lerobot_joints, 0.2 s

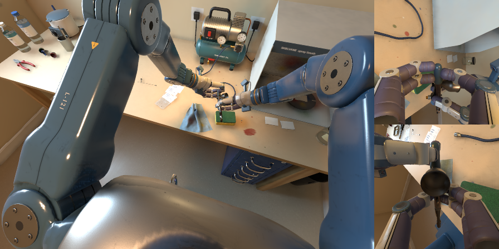R joints 121 -11 86 76 -56 13, 587 21 120, 2 76 -65, 47 -58 -67, 1, tips 0 -8 145, 12 10 146, -12 10 145. L joints 123 -3 94 97 -46 14, 645 40 135, 37 -72 -59, -9 -66 75, 7, tips 0 14 130, 12 -10 131, -12 -9 131. Torso joints 690. Camera 143 22 676, 48 16 -86, 32 -95 -1
{"right_j1.pos": 120.8, "right_j2.pos": -10.6, "right_j3.pos": 86.2, "right_j4.pos": 76.1, "right_j5.pos": -55.7, "right_j6.pos": 13.0, "right_grip.pos": 1, "right_thumb_x.pos": 0.0, "right_thumb_y.pos": -8.4, "right_thumb_z.pos": 144.9, "right_index_x.pos": 11.5, "right_index_y.pos": 9.6, "right_index_z.pos": 145.5, "right_middle_x.pos": -11.5, "right_middle_y.pos": 9.8, "right_middle_z.pos": 145.3, "left_j1.pos": 123.4, "left_j2.pos": -2.9, "left_j3.pos": 93.9, "left_j4.pos": 96.5, "left_j5.pos": -46.2, "left_j6.pos": 13.7, "left_grip.pos": 5, "left_thumb_x.pos": 0.0, "left_thumb_y.pos": 14.1, "left_thumb_z.pos": 129.5, "left_index_x.pos": 11.5, "left_index_y.pos": -10.0, "left_index_z.pos": 131.0, "left_middle_x.pos": -11.5, "left_middle_y.pos": -9.4, "left_middle_z.pos": 130.9, "t1.pos": 690.2}

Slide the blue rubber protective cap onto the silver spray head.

{"right_j1.pos": 120.8, "right_j2.pos": -10.6, "right_j3.pos": 85.7, "right_j4.pos": 76.2, "right_j5.pos": -55.7, "right_j6.pos": 13.2, "right_grip.pos": 0, "right_thumb_x.pos": 0.0, "right_thumb_y.pos": 23.1, "right_thumb_z.pos": 124.4, "right_index_x.pos": 11.5, "right_index_y.pos": -16.8, "right_index_z.pos": 130.7, "right_middle_x.pos": -11.5, "right_middle_y.pos": -16.4, "right_middle_z.pos": 130.2, "left_j1.pos": 123.3, "left_j2.pos": -3.2, "left_j3.pos": 95.0, "left_j4.pos": 97.4, "left_j5.pos": -46.4, "left_j6.pos": 12.5, "left_grip.pos": 0, "left_thumb_x.pos": 0.0, "left_thumb_y.pos": 1.4, "left_thumb_z.pos": 122.0, "left_index_x.pos": 11.5, "left_index_y.pos": 1.9, "left_index_z.pos": 123.3, "left_middle_x.pos": -11.5, "left_middle_y.pos": 2.7, "left_middle_z.pos": 123.4, "t1.pos": 690.3}
